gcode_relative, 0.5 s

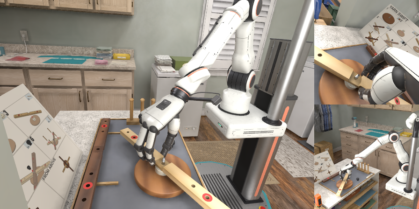R 567 400 67, 6 6 -100, 88 46 8, 32, tips 21 43 176, 34 95 178, 9 97 177, -14 61 79, -32 60 72. Camera 671 879 448, -17 -91 -39, -98 16 6

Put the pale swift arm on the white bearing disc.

G91 G1 X0.0 Y0.0 Z0.0 A0.0 B0.0 C0.0 S51.9
M100 (thumb) -0.2 -13.8 0.2
M100 (index) 0.3 8.8 0.2
M100 (middle) 0.1 9.8 0.3
M100 (ring) 0.4 -0.6 1.5
M100 (little) 0.5 -4.0 4.0
